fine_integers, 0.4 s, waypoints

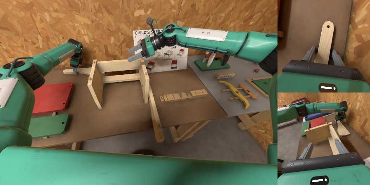R 608 78 255, -10 89 -43, 99 9 -5, 77. L 755 548 18, -8 37 -92, 98 19 0, 61. Base. Camera 133 6 537, 63 4 -78, 6 -100 0
60824,7837,25476,-14696,-15492,-8627,7692,75495,54819,1757,-17882,-21748,-3512,6096,0,0,0

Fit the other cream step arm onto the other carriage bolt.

60792,7792,25495,-14693,-15491,-8628,7692,75500,54942,1358,-17834,-21709,-3610,2075,-1,5,2
